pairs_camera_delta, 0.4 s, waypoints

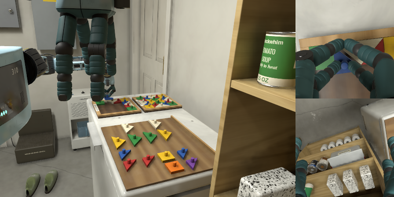R -78 -31 314, -3 95 32, -3 -32 95, 112, tips 19 -66 131, 19 66 131, -19 66 131, -19 -66 131. L -242 -34 1313, -12 72 68, 97 -5 23, 0, tips 19 6 131, 19 -8 130, -19 -12 132, -19 12 132. Base. Camera 473, 2 -95 -32

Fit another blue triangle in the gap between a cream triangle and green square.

R: position x=+0 y=+0 z=+0 rotation rx=+0.1 ry=+0.0 rz=-0.1 | L: position x=-1 y=+10 z=+2 rotation rx=+0.0 ry=-1.0 rz=-0.3 thumb thumb_x=+0 thumb_y=-1 thumb_z=-1 index index_x=+0 index_y=+3 index_z=-2 middle middle_x=+0 middle_y=+6 middle_z=-2 ring ring_x=+0 ring_y=-7 ring_z=-2 | base forward=+0 left=+0 turn_left=+0.0
